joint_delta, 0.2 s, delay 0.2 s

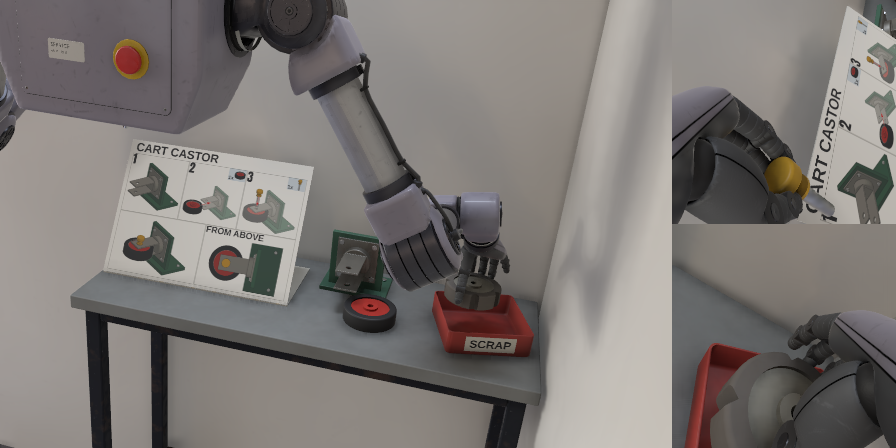R joints -9 34 94 25 -48 15, 440 -482 111, 0 1 -100, 99 -16 0, 96, tips 20 -10 123, 27 119 116, 5 108 123, -16 103 121, -42 114 94. L joints 21 30 122 58 -102 -18, 486 291 371, 0 0 -100, -67 74 0, 5, tips 14 -38 122, 22 -63 125, 5 -53 124, -11 -53 122, -30 -55 110. Torso joints 635. Base. Camera -872 -502 744, 90 21 -38, 26 -96 9

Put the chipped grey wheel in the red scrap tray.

R544486409529538436498t497531504i500500501m500481501r502480502l500500500 L501500500500500500495t509469484i497533484m500501499r500499500l499499500 B500500500
